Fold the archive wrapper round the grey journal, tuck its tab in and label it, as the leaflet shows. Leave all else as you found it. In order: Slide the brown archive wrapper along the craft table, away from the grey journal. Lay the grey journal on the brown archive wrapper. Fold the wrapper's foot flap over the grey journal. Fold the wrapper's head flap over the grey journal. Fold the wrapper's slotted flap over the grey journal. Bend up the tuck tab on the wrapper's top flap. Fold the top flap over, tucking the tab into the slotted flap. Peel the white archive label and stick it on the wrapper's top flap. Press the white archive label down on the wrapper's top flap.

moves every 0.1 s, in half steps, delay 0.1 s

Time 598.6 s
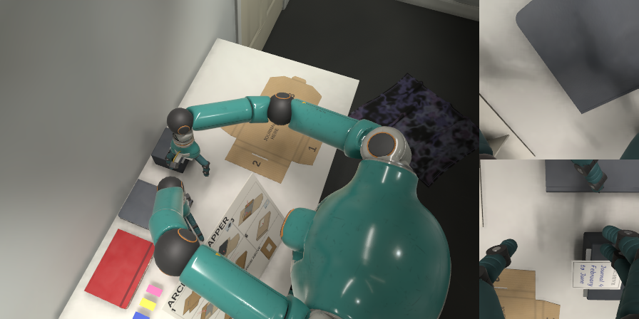C564 R454778379496599487405500533098t500442646i512557647m488557647e527737406 L448802346500600500448500586126t500602625i512400630m488398629e465694293

L496494500499534503500t500496503i500501501m500503502
L494496501501536502500m500503502
L491498500501536502500t500496503i500504503m500502502
L488498499499536503500t500492506i500509506m500506505
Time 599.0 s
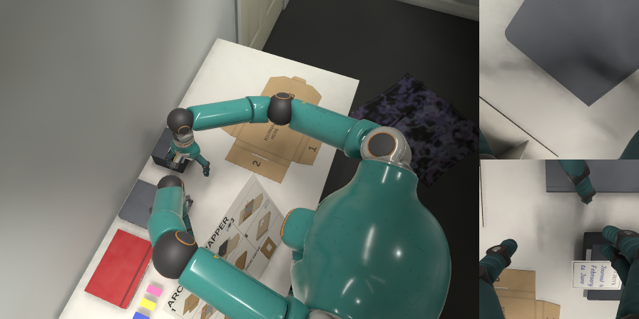C564 R454779379496599487405501533098t500442646i512557647m488557647e527737406 L448801346498600500473499596126t500599628i512402632m488400630e465694291

L489500501499536503500t500499501i500501500m500501501
L491502500499536503500t500494504i500503502m500505503
L491502500502534504500t500500501i500499498m500500499
L489502501502534504500t500499502i500501500m500502500
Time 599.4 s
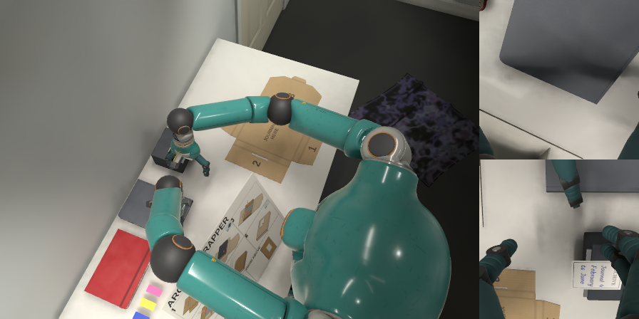C564 R454779379496599487405501533098t500442646i512557647m488557647e527737406 L445801346496600500500500600126t500594632i512407635m488405634e463695290

L491504500499534503500t500501500m500499499
L491506500499534503500t500493504i500506503m500505503
L491506500501534502500t500498501i500502501m500503502
L491504500501532502500t500496503i500503502
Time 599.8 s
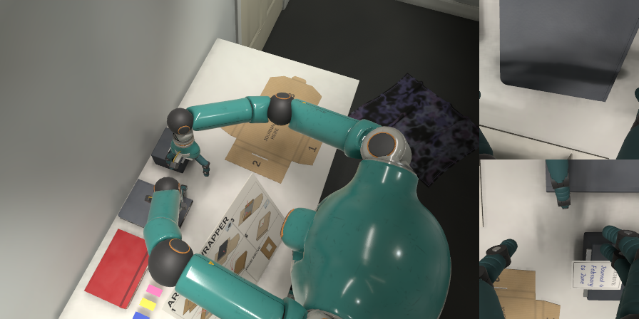C564 R454779379496599487405501533098t500442646i512557647m488557647e527737406 L443802346494600502526500596126t500591634i512410636m488407634e462697288

L496502500499520503500t500492505i500505503m500505503
Lt500486507i500510505m500509505
L500500500500500500500t500504498i500498499m500500499
Li500494497m500497498
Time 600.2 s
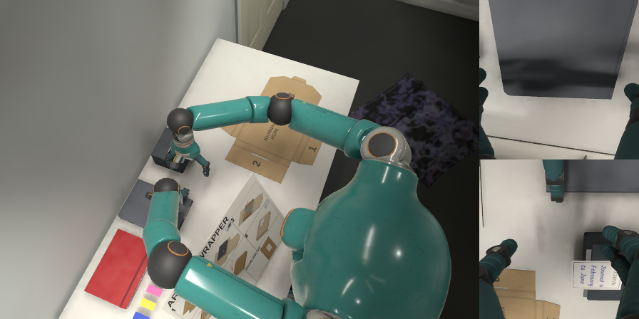C564 R454779379496599487405501533098t500442646i512557647m488557647e527737406 L442802346493600502538500592126t500581640i512416639m488413638e462698287

L500502500t500512493i500490495m500493496
L501504502t500507494i500493495m500494496
L499506503i500495497
L499514503
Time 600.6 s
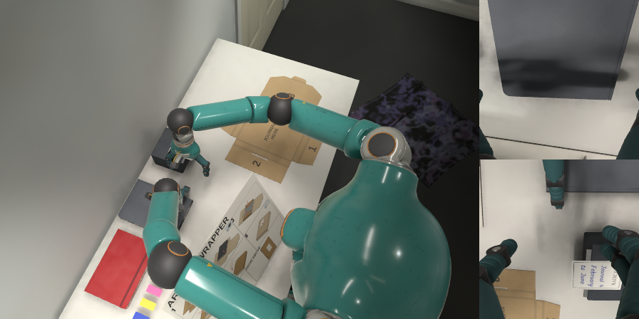C564 R454779379496599487405501533098t500442646i512557647m488557647e527737406 L442802346493600503538500593126t500594632i512407634m488407634e462698287

L498520501t500501500i500499500m500499500
L498522501t500500501
L498518501t500497503i500504503m500505504
L500514500t500494505m500505503
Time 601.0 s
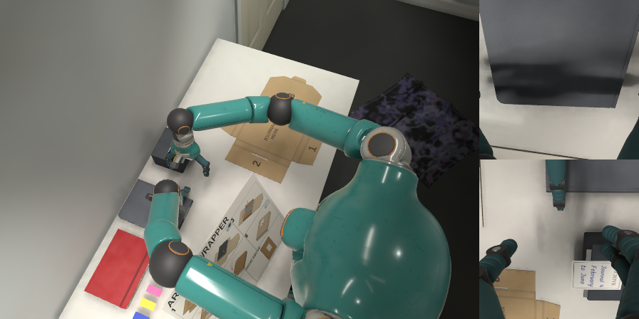C564 R454779379496599487405501533098t500442646i512557647m488557647e527737406 L442806346493600502538500593126t500596632i512405633m488406634e462701288

L500508500t500493505i500504502
Lm500504503
Li500502501m500503502
Lt500497501i500504502m500502501
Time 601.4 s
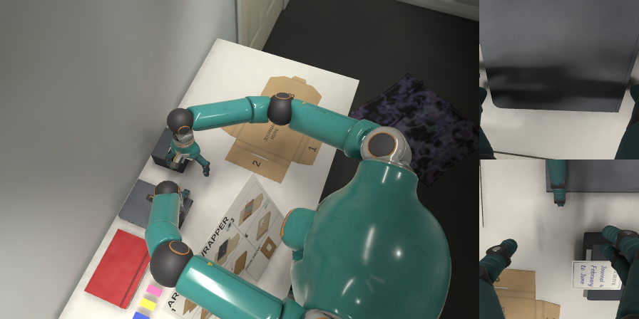C564 R454779379496599487405501533098t500442646i512557647m488557647e527737406 L442808346493600502538500593126t500589637i512409636m488411637e462703289

Lt500490505i500510505m500508503
Lt500500501i500501501m500501501
Lt500493504i500506503m500507504
Lt500483507i500513506m500515507
